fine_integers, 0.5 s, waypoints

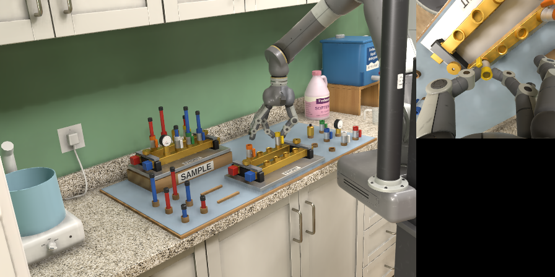R 531 178 1001, -2 6 -100, 31 95 6, 14, tips 0 -18 174, 30 95 176, 0 19 177, -30 95 176. Camera -887 789 1502, 92 -23 -31, -27 -96 -9
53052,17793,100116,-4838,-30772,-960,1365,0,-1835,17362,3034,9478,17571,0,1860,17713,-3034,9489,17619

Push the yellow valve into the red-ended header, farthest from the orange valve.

52626,17550,98499,-4855,-30681,-893,3,0,960,15935,3034,9487,17563,0,-2699,15036,-3034,9458,17634
